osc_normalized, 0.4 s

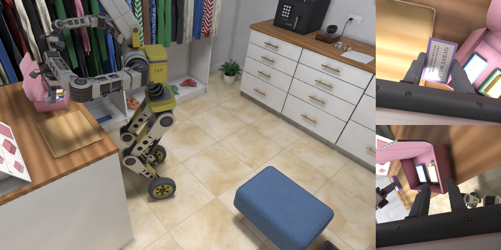R 500 -201 1008, 22 62 -75, -2 -76 -64, 30. L 484 144 957, 25 11 -96, 36 -93 -1, 44. Base. Camera 140 1350 1676, -23 -74 -63, -96 26 4

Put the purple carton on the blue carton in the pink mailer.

[0.000, 0.000, 0.000, 0.000, 0.000, 0.000, 0.46, 0.089, -0.550, -0.093, 0.010, 0.002, -0.520, 0.38, 0.000, 0.000, 0.000]
